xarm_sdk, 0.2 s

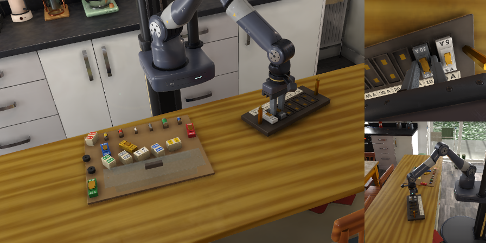R 544 254 44, 0 0 -100, 27 -96 0, 25. Base. Camera 1523 -341 823, -79 20 -58, 30 95 -9
arm.set_servo_cartesian([543.9, 253.8, 44.2, 179.8, -0.2, 15.9])
arm.set_gripper_position(192)
base.move(0.0, 0.0, 0.0)

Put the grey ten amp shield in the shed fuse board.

arm.set_servo_cartesian([543.3, 253.2, 32.9, 179.7, 0.0, 15.8])
arm.set_gripper_position(0)
